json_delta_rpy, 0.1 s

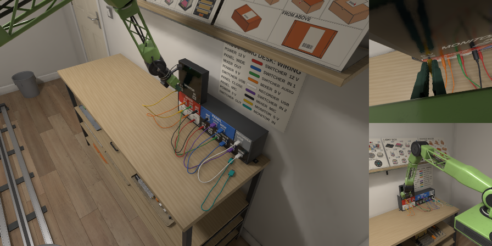R 1061 126 993, 57 -1 -82, 0 -100 1, 9. Base. Camera 400 -742 1676, 48 59 -65, 78 -62 1

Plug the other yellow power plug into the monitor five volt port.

{"arm": {"position": {"x": 2.2, "y": -0.3, "z": 0.0}, "rotation": {"roll": 0.2, "pitch": 0.0, "yaw": 0.0}, "grip": 0.00}}
